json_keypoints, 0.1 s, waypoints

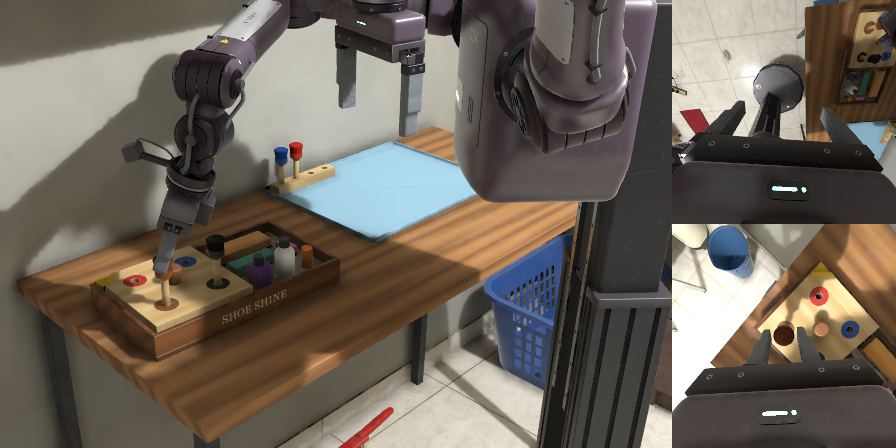R 565 -25 141, 35 -1 -94, -2 -100 1, 37. L 272 132 418, 0 0 -100, 52 -85 0, 110. Base. Camera 366 1067 734, -5 -89 -44, -100 5 1
{"right": {"points": [523.7, -23.2, 253.0, 565.9, 3.4, 140.3, 564.9, -53.2, 140.8]}, "left": {"points": [271.9, 132.6, 538.1, 305.7, 76.9, 418.1, 237.7, 187.7, 418.0]}, "base": [0.0, 0.0, 0.000]}

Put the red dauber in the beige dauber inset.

{"right": {"points": [521.2, -31.3, 283.4, 563.3, -4.7, 170.6, 562.3, -61.4, 171.1]}, "left": {"points": [272.1, 132.3, 538.1, 305.3, 76.8, 417.9, 238.0, 188.0, 418.3]}, "base": [-0.4, -0.3, 0.001]}
